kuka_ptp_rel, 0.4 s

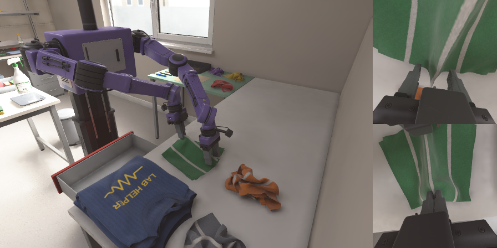R joints 87 -2 67 78 -83 -76 107, 493 94 876, 27 1 -96, 3 -100 0, 6. L joints 75 5 73 39 -74 -68 -122, 664 97 818, 20 0 -98, -3 100 0, 56. Torso joints 817. Base. Camera 1010 -548 1416, -52 69 -50, 79 61 0

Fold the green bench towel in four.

R: PTP_REL {A1 -0.12, A2 -0.10, A3 -0.26, A4 -0.15, A5 -0.16, A6 0.32, A7 -0.05}
R: GRIP(7.1)
L: PTP_REL {A1 -2.25, A2 -3.05, A3 0.07, A4 -6.14, A5 0.68, A6 1.27, A7 -3.49}
